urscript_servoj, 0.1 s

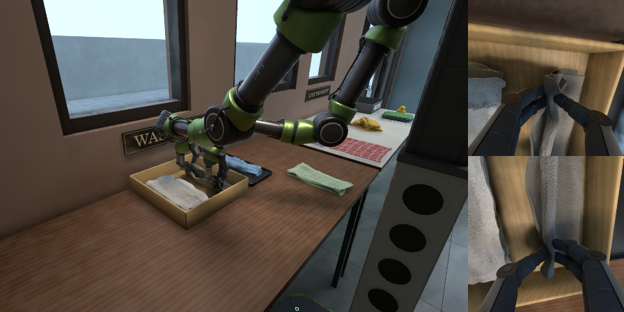R joints -31 11 85 27 -77 120, 482 54 61, 4 -13 -99, -2 -99 13, 2, tips 0 -2 144, 12 17 146, -12 17 146. L joints -8 32 51 47 -77 87, 650 46 54, 5 -12 -99, -2 -99 12, 4, tips 0 18 143, 12 -3 148, -12 -2 146. Torso joints 711. Base. Camera -102 675 546, 57 -71 -41, -77 -64 4
servoj([-0.5405, 0.1916, 1.4916, 0.4654, -1.3499, 2.0862]) # right
rq_move(251) # right
set_thumb([0.000, -0.002, 0.144]) # right
set_index([0.012, 0.017, 0.146]) # right
set_middle([-0.012, 0.017, 0.146]) # right
servoj([-0.1411, 0.5499, 0.8832, 0.8272, -1.3449, 1.5134]) # left
rq_move(247) # left
set_thumb([0.000, 0.018, 0.143]) # left
set_index([0.012, -0.003, 0.148]) # left
set_middle([-0.012, -0.002, 0.146]) # left
set_torso([0.711])
set_base([0.000, 0.000, 0.0000])

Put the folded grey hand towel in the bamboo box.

servoj([-0.5688, 0.2159, 1.4226, 0.4373, -1.3130, 2.0977]) # right
rq_move(254) # right
set_thumb([0.000, 0.022, 0.127]) # right
set_index([0.012, -0.006, 0.136]) # right
set_middle([-0.012, -0.004, 0.137]) # right
servoj([-0.1131, 0.5584, 0.8266, 0.8759, -1.3331, 1.4469]) # left
rq_move(255) # left
set_thumb([0.000, -0.005, 0.132]) # left
set_index([0.012, 0.021, 0.133]) # left
set_middle([-0.012, 0.018, 0.134]) # left
set_base([0.000, 0.000, 0.0003])
